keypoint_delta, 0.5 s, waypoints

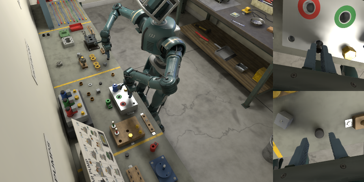R -252 1105 1402, 0 100 0, -43 0 90, 45. L -40 1076 913, 0 100 0, -45 0 89, 11. Base. Camera 1160, 1 75 66, 100 -1 0

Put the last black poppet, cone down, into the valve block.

R500516504500500500500500500 L501499500504501490494501509 B500500500
